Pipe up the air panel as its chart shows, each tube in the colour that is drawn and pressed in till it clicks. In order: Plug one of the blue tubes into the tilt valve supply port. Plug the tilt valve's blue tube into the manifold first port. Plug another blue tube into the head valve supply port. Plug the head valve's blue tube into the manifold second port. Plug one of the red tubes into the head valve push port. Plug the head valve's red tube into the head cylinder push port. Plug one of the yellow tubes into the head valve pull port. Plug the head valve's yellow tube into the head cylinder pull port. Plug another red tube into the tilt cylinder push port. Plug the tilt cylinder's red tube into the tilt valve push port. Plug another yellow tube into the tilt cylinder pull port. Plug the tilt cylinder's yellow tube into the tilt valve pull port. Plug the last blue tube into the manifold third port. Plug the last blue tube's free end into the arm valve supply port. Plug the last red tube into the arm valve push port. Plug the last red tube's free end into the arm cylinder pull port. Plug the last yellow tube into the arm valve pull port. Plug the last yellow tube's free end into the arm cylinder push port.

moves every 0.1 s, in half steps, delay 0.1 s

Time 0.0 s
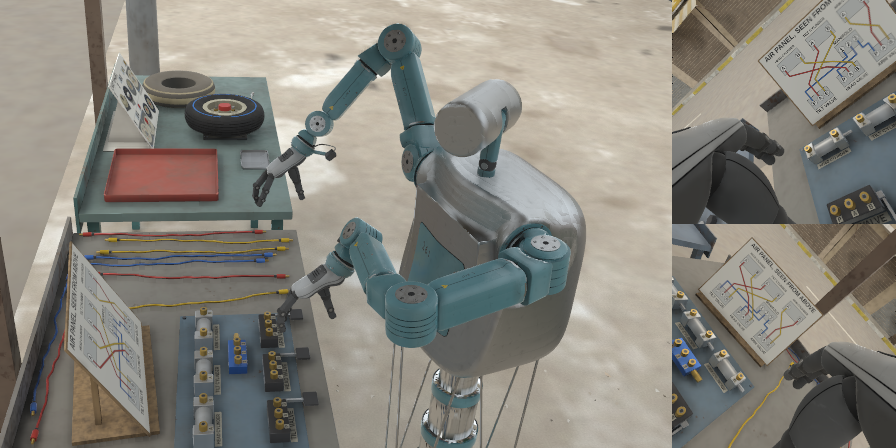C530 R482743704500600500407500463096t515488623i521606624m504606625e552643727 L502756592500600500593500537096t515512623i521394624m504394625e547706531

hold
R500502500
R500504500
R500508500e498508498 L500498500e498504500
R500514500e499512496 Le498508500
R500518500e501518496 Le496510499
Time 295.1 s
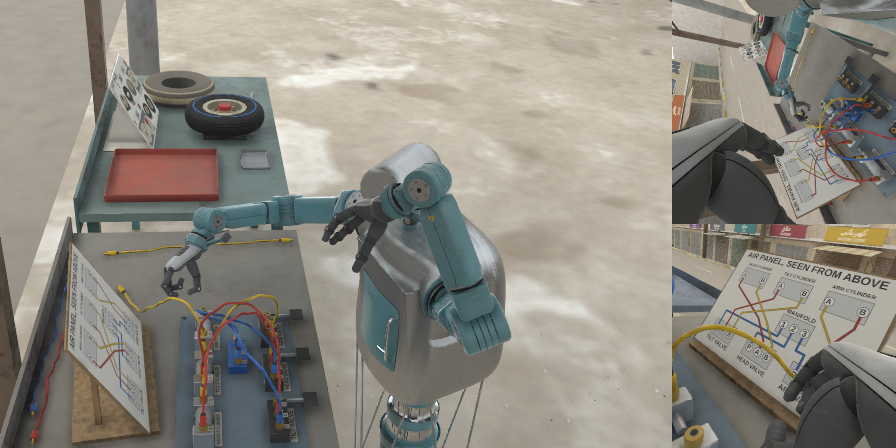C530 R422801669515586451417484447013t517527607i517567608m506544574e486778754 L517693559448581473538494408096t515512623i521394624m504394625e579711533

R482504517509500504500
R461508533522502510500
R442512548531502516500
R432516558539502520500
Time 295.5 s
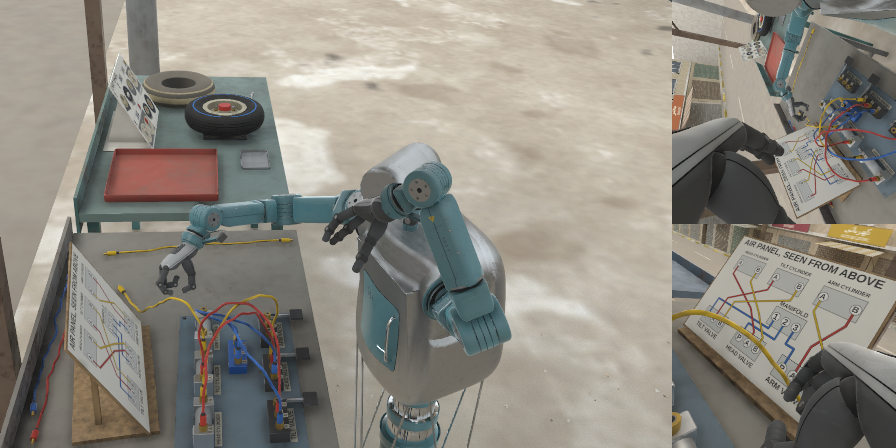C530 R416802674510591460417485446013t517527607i517567608m506544574e485777754 L517693560448581473538494408096t515512623i521394624m504394625e579711533

R427518563543502521500
R425520563545502521500
R427520559546504523500
R430520556546504523500
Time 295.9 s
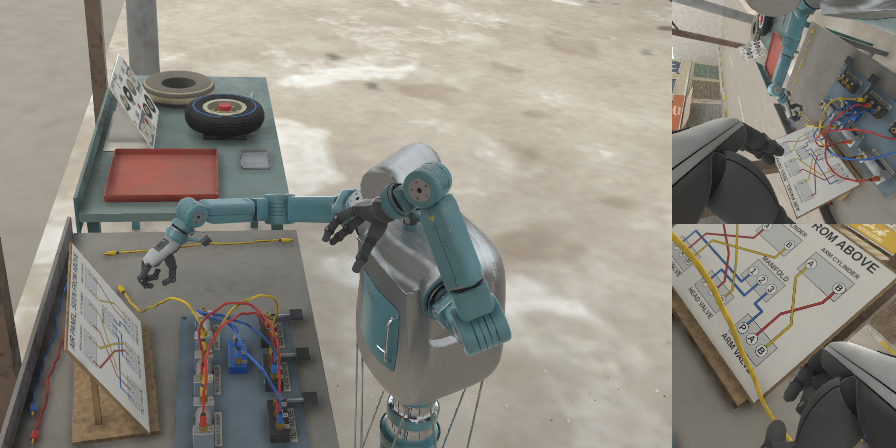C530 R400806688495599490418490443013t517527607i517567608m506544574e480775749 L517693559448581473538494408096t515512623i521394624m504394625e579711533

R433522552546504523500
R436524549546502523500
R438528545544502523500
R443532542542502523500
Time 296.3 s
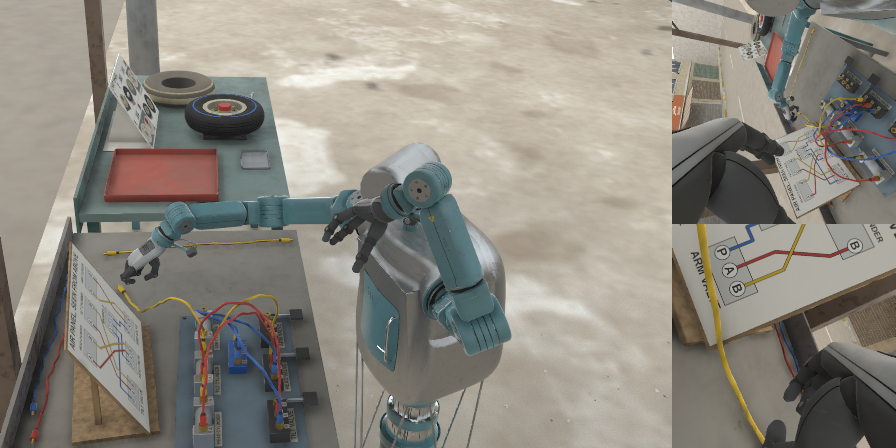C530 R385811701480595523418496442013t517527607i517567608m506544574e476773742 L517693559448581473538494408096t515512623i521394624m504394625e579711533

R452538538537502521500
R461542531531502518500
R471544525522502512500
R480538517515500509500
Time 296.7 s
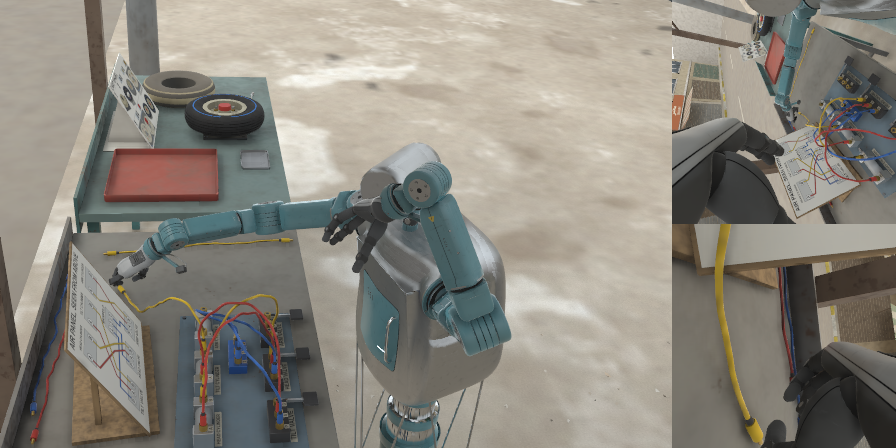C530 R375818709468583546418500443013t517527607i517567608m506544574e473775736 L517693559448581473538494408096t515512623i521394624m504394625e579711533

R492524511509500506500
R497510504
R500502500
hold
